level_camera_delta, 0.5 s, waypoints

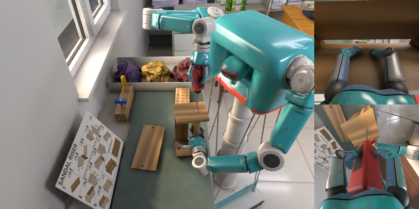R 130 612 798, -9 97 -23, 45 -17 -88, 35, tips 0 -28 122, 27 0 122, 0 21 122, -22 0 122. L 132 937 808, -1 1 100, -70 -72 0, 19, tips 0 18 121, 19 0 122, 0 -14 122, -13 0 122. Base. Camera 1090, -5 68 73, 100 7 0

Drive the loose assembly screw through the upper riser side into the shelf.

R499508500501500499485t500533479i456503467m500458464r542502465 L501506499499500500485t500470478i459499466m499540460r539499457 B500500500
